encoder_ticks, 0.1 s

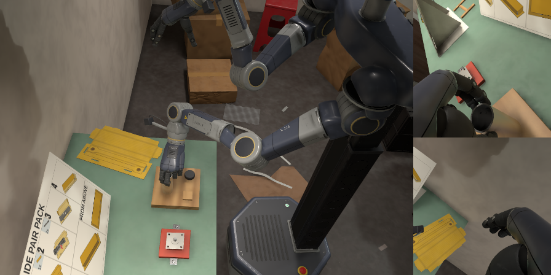R joints -34 75 27 91 -41 -116 -17, 541 -117 519, 0 0 -100, 100 0 0, 96, tips 15 -12 123, 21 106 124, 4 106 125, -13 107 122, -28 104 102. L joints -6 56 -72 40 24 -96 125, 563 87 112, 0 0 -100, -23 -97 0, 30, tips 15 -23 124, 24 -69 125, 6 -68 125, -10 -40 60, -21 -39 54. Torso joints 738. Base. Camera 546 842 1173, -9 -66 -75, -100 6 7
1661,2900,2357,3086,1581,734,1857,96,15,-12,123,21,106,124,4,106,125,-13,107,122,-28,104,102,1975,2688,1228,2506,2322,956,3471,30,15,-23,124,24,-69,125,6,-68,125,-10,-40,60,-21,-39,54,738,0,0,2048

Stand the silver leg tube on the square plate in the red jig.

1661,2901,2356,3087,1580,733,1857,96,15,-12,123,21,106,124,4,106,125,-13,107,122,-28,104,102,1995,2691,1231,2537,2319,931,3471,15,16,-36,122,23,-62,124,6,-62,123,-10,-40,58,-21,-40,52,738,0,0,2048
